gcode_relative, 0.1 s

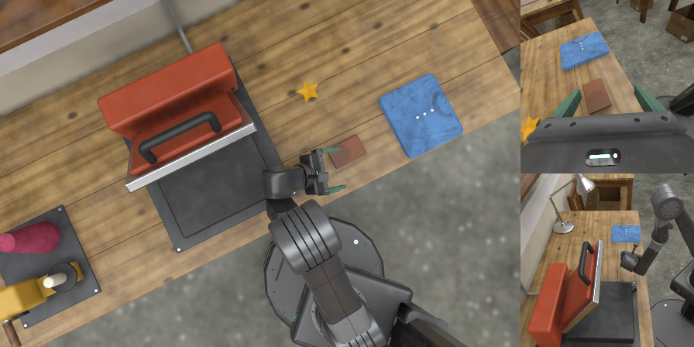R 198 -391 113, -69 -45 -56, -48 87 -11, 99. Camera 364 -219 1281, 4 -7 -100, -95 -32 -1

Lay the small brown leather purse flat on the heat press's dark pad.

G91 G1 X1.2 Y-9.3 Z-8.0 A1.2 B0.4 C4.0 S99.0
